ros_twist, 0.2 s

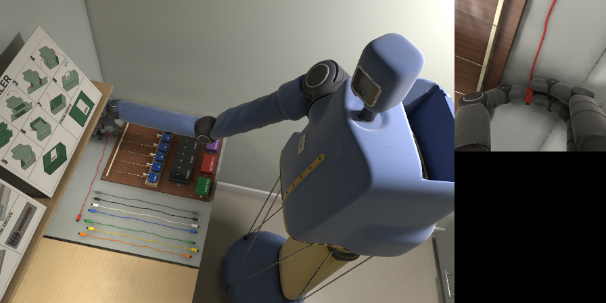R 938 -469 2, 0 0 -100, 98 19 0, 8, tips 0 -18 159, 15 9 160, -15 14 160. Base. Camera 493 590 1557, -9 -55 -83, -99 -2 12

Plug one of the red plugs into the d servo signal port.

twist: {linear: {x: -0.001, y: -0.001, z: 0.003}, angular: {x: 0.00, y: 0.00, z: 0.00}}
gripper: {position: 0.005}
thumb: {thumb_x: 0.000, thumb_y: 0.007, thumb_z: -0.003}
index: {index_x: 0.000, index_y: -0.005, index_z: -0.001}
middle: {middle_x: 0.000, middle_y: 0.000, middle_z: 0.000}
cmd_vel: {linear: {x: 0.000, y: 0.000}, angular: {z: 0.00}}
